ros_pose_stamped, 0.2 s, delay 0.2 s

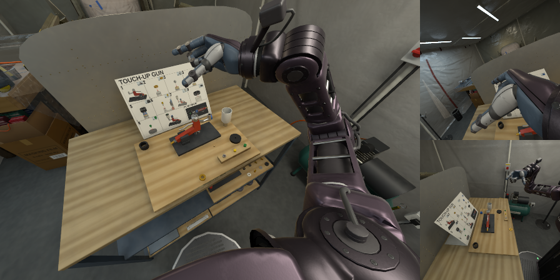R 412 -62 1308, 6 94 -33, 98 0 18, 61, tips 13 -11 103, 13 89 104, 5 37 63, -8 34 55, -18 33 50. Base. Camera 124 -26 1425, 61 -20 -77, -31 -95 0
pose: {position: {x: 0.4124, y: -0.0616, z: 1.3082}, orientation: {x: -0.541, y: -0.612, z: -0.456, w: 0.353}}
gripper: {position: 0.0609}
thumb: {thumb_x: 0.0127, thumb_y: -0.0106, thumb_z: 0.1032}
index: {index_x: 0.0129, index_y: 0.0889, index_z: 0.1039}
middle: {middle_x: 0.0055, middle_y: 0.0369, middle_z: 0.0629}
ring: {ring_x: -0.0084, ring_y: 0.0340, ring_z: 0.0554}
little: {little_x: -0.0181, little_y: 0.0328, little_z: 0.0502}
base: {forward: 0.0000, left: 0.0000, turn_left: 0.000}

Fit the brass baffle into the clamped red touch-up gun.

pose: {position: {x: 0.3860, y: -0.0235, z: 1.2665}, orientation: {x: -0.576, y: -0.692, z: -0.330, w: 0.283}}
thumb: {thumb_x: 0.0125, thumb_y: -0.0103, thumb_z: 0.1033}
index: {index_x: 0.0133, index_y: 0.0890, index_z: 0.1042}
middle: {middle_x: 0.0055, middle_y: 0.0369, middle_z: 0.0628}
ring: {ring_x: -0.0084, ring_y: 0.0341, ring_z: 0.0553}
little: {little_x: -0.0178, little_y: 0.0324, little_z: 0.0507}
base: {forward: 0.0002, left: -0.0001, turn_left: 0.000}
